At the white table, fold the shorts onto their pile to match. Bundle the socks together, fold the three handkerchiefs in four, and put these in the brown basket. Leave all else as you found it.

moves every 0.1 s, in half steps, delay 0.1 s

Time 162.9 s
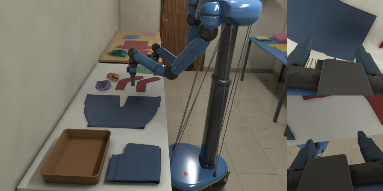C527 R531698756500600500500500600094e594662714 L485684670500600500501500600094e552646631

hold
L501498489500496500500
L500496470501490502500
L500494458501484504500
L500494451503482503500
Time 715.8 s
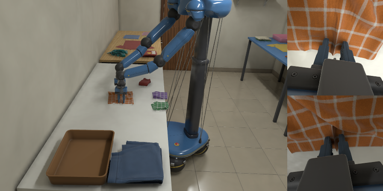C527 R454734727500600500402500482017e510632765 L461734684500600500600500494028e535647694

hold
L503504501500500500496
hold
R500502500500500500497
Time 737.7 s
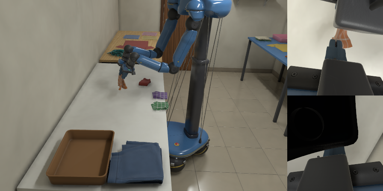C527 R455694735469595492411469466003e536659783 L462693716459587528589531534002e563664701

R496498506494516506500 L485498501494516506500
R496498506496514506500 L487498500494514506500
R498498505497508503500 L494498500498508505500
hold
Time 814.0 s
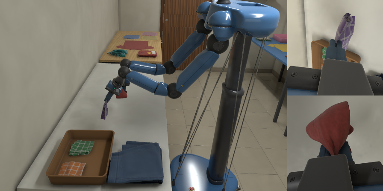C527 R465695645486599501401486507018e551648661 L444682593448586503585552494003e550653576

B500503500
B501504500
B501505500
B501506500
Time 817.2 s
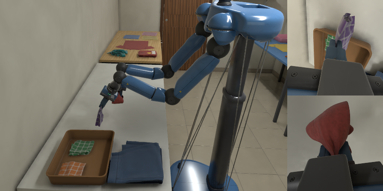C527 R460695625486599501401486507018e546648641 L439682573448586503585552494003e545653556

B501507500
B502508500
B502508500
B502509500
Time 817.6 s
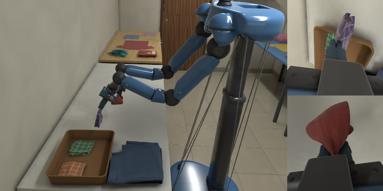C527 R460695621486599501401486507018e545648638 L439682570448586503585552494003e545653553

B501510500
B502510500
B502511500
B502512500
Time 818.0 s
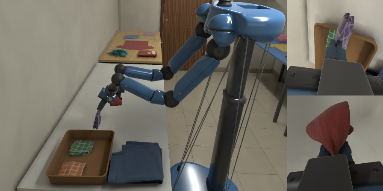C527 R458695617486599501401486507018e544648634 L437682566448586503585552494003e543653549

B502512500
B503512500
B503513500
B503514500
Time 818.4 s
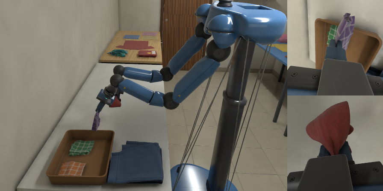C527 R457695612486599501401486507018e543648628 L436682560448586503585552494003e542653543

B503514500
B503515500
B502515500
B502515499
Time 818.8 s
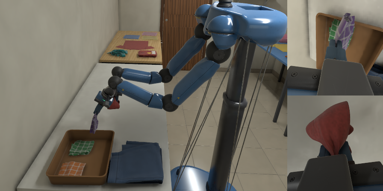C527 R455695605486599501401486507018e541648622 L434682554448586503585552494003e540653537

B503516499
B504516500
B503516500
B503516500
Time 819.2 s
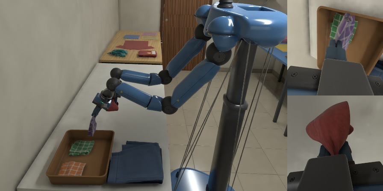C527 R454695599486599501401486507018e539648615 L433682547448586503585552494003e539653530

B503517500
B503517500
B503517500
B504517500
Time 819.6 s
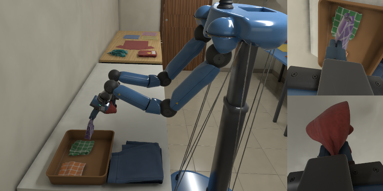C527 R452695591486599501401486507018e537648608 L431682540448586503585552494003e537653523

B504517500
B503517500
B503517500
B503517500
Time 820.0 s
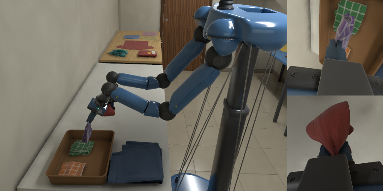C527 R450695584487599501401487507018e535648601 L429682532448586503585552494003e535653515

B503517500
B503517500
B503517500
B503516500
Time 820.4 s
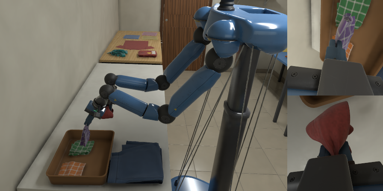C527 R448695576486599501401486507018e534648593 L427682525448586503585552494003e533653508

B503516500
B503516500
B503515500
B503515500
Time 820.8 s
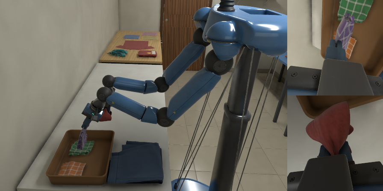C527 R446695569486599501401486507018e532648586 L425682518448586503585552494003e531653501

B503515500
B503514499
B503513500
B503513500
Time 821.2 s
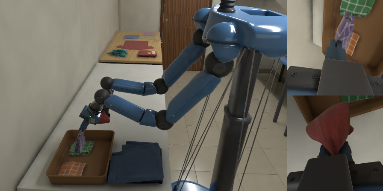C527 R444695563486599501401486507018e530648580 L423682512448586504585552494003e529653495

B502513500
B502512500
B502511500
B502511500
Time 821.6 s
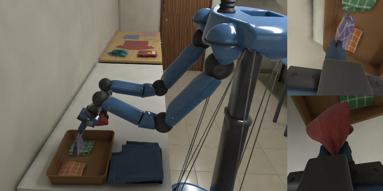C527 R443695558486599501401486507018e529648574 L422682506448586503585552494003e528653489

B502511500
B502510500
B502509500
B502508500
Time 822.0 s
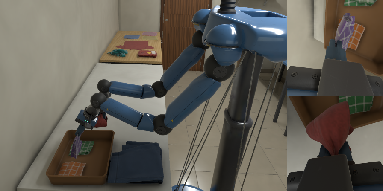C527 R442695553486599501401486507018e527648569 L421682502448586503585552494003e527653484

B501507500
B501506500
B501506500
B501506500
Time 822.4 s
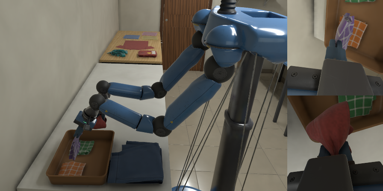C527 R441695550486599501401486507018e527648566 L420682499448586503585552494003e526653481

B501505500
B501503500
B501502500
B500502500
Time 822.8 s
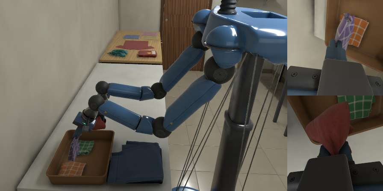C527 R441695548486599501401486507018e526648564 L419682497448586504585552494003e525653479

hold
hold
hold
hold
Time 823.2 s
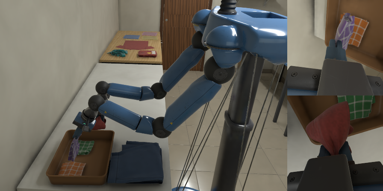C527 R441695548486599501401486507018e526648564 L420682497448586503585552494003e525653479

hold
R501504496 L490502497
R501508491500498500500 L481502494501498502500
R501508491501496502500 L478502491501496502500
R501508489 L478504491
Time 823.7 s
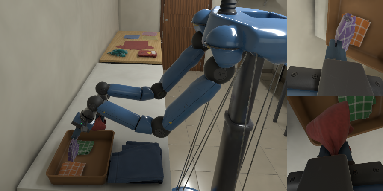C527 R441696547487599501401487507018e526648563 L417682496448585503585552495003e524652478

R501510489 L476504491501498502500
R501510489500496500500 L476504491499496503500
R501510491 L476504491499496503500
R501510489499498503500 L476506491501498502500
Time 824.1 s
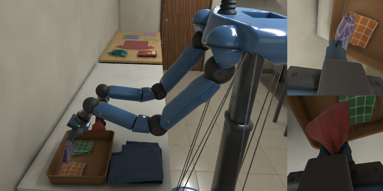C527 R441699545486599501401486505018e526648562 L412683494447585502585553497003e520649478

R502510489499498503500 L476510491501498504500
R502512489501496502500 L476510491
R502514489 L476516491499498504500
R501516489500496500500 L477520493499500504500
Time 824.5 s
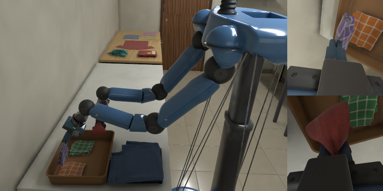C527 R441701542485599500401485503018e527649562 L406685492445584501584555498003e517647478

R501516491 L477524493501500504500
R502516493501498502500 L478526493501500504500
R502518493 L482528496499500504500
R502520493 L486528496499500504500
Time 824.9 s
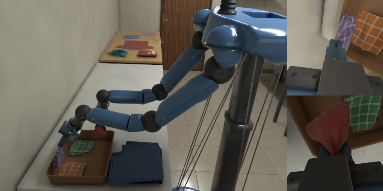C527 R441705540484599500401484502018e528649561 L401691490443582501582557499003e514644477

R501520496499500503500 L493532498
R501520496 L497536499501500502500
R501520496 L503536501501500504500
R502520495 L506536500
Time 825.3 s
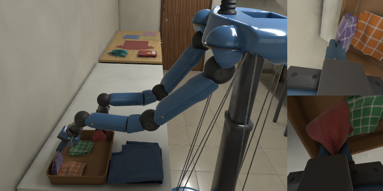C527 R441710539483599500401483502018e528649560 L399698490441581501581559499003e512643477

R501520496 L513536500
R501522497 L517534500
R501520497 L521532499499500498500
R502520499 L525528500
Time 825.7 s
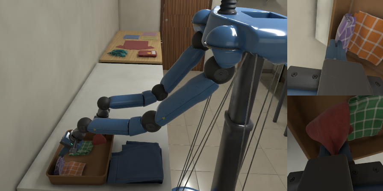C527 R441715538483599500401483502018e528649560 L401706490440580502580560499003e514644477

R500520500 L525526500499500498500
R500518500 L525528500499500498500
R500518500 L523526500499500498500
R502518499 L525526500501500497500
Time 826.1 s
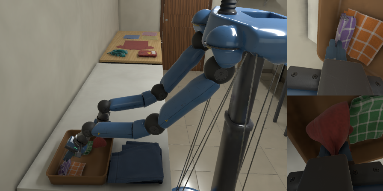C527 R441719538483599500401483502018e527648560 L406713490441581501581559498003e518648477

R502516499 L523522499501500497500
R502516499 L523522499499500498500
R499516498 L521520499
R500516500 L521522499
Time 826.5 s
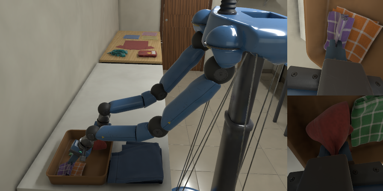C527 R442723538483599500401483502018e526648559 L411718490442582501582558499003e522651477

R500514500 L519520500
R502514499 L517518500
R500514500 L517518500
R500512500 L516518499
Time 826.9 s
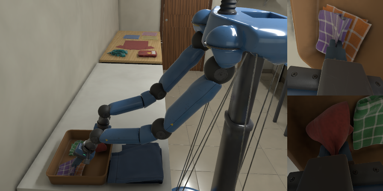C527 R442727538483599500401483502018e525647559 L416723490442582501582558498003e526653476

R500512500 L516518499
R502512499 L516516499
L511510501
hold
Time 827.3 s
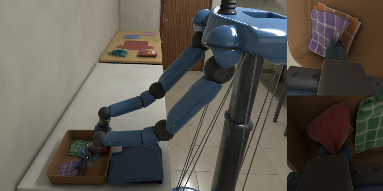C527 R442730538483599500401483502018e524645559 L419727489442582501582558498003e528655476

R500500500
hold
hold
hold
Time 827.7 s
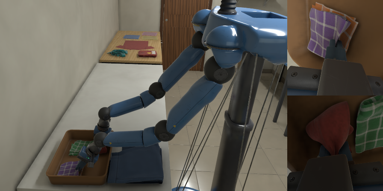C527 R442730538483599500401483502018e524645559 L420727489442582501582558498003e529655476

R500500500501500502512 L498498501500500500510
R497500499501500502523 L496496499
L496494499
R496498499500500500527 L496496499500500500509
L494496500
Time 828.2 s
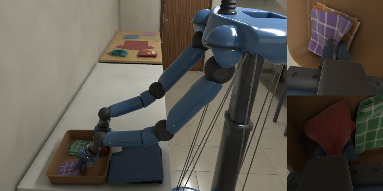C527 R441730538482598500402482502039e524645558 L419727489442582501582558498013e528655476

R496498501500500500511 L496496499
R496500501 L500496500
R496498499500500500511 L504496501
L513496500
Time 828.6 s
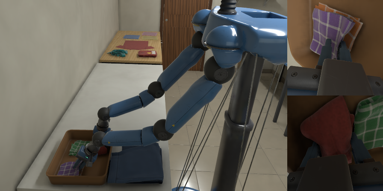C527 R440730538482598500402482502063e522644558 L418726489442582501582558498018e527655476

R500500500500500500510 L523494500500500500504
R498500501 L530492500
R496498501 L530488500500500500507
R498494501 L527482499
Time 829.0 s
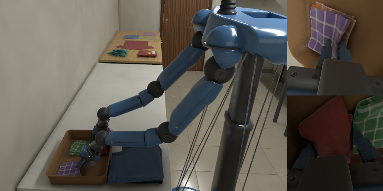C527 R440730538483598500402483502084e521643558 L422725489442582501582558498019e533658475

R500490500 L521478499500500500503
R500482500 L515476499
R500474500500500500504 L511474501500500500505
R502468499 L508472499501500496500
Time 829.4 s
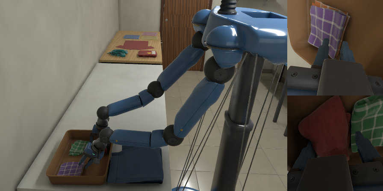C527 R439728538482598500402482502084e522644558 L427720489442582501582558499028e539661475

R500462500500500500507 L508470497500500494507
R500456500 L508466497499500492500
R501454502500500500507 L509462497499500492508
R499448504 L509456497499500492500
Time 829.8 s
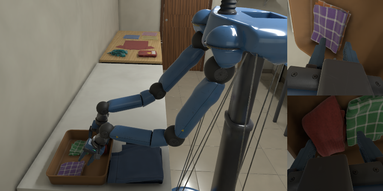C527 R439720538482598500402482502091e525646559 L429714489446584501584554498040e540661474

R500444506501500504500 L514456497499500490509
R503444508499500504500 L512454498499500492500
R503444508499500504500 L512454498500500494507
R503446508501500504500 L511456496500500494500
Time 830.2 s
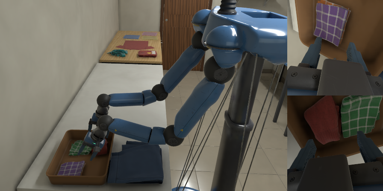C527 R439708539480598500402480502092e528649560 L432704488451587501587549498057e539661474

R503452508501500504500 L509460497500500494506
R500456506499500504500 L509464497501500496500
R500462506499500504500 L508468497501500496500
R501478504 L504482501
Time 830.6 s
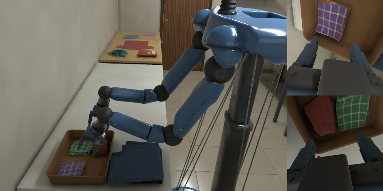C527 R440697541477597500403477502092e530651561 L434695488455589501589545498070e537660474

hold
hold
hold
R518484502501500504500 L517486494500500500506
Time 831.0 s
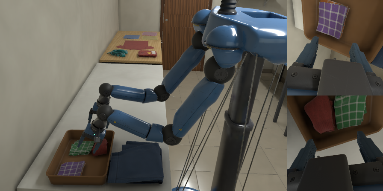C527 R440694541476597500403476502092e530651561 L434693488456590501590544498070e537660474

R534468505500500506500 L536470488500500500514
R544462506501500508500 L546462486
R549458508501500508500 L550460487500500500523
R554456509501500508500 L554458486
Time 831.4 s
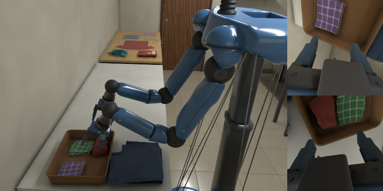C527 R447687542471596501404471502092e536655562 L442687485456590501590544498079e541662473

R558458510499500511500 L559460482500500500507
R563462512499500511500 L565464480
R570464512501500510500 L569464479501500502500
R572466513501500510500 L569468479
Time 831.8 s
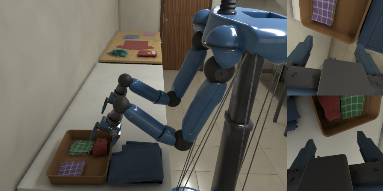C527 R461678545463593501407463502092e548661565 L456678481456590501590545498094e549665472

R570472514501500508500 L569472479499500503500
R566476513501500508500 L565476480
R559478512501500508500 L559478482
R552482510500500506500 L552482484501500502500
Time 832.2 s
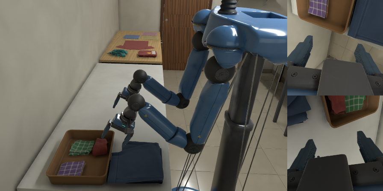C527 R476672548456590501410456502092e561666568 L471672477454589501589546498094e560667470

R545484508500500506500 L544484487
R527490505 L527490493
hold
hold
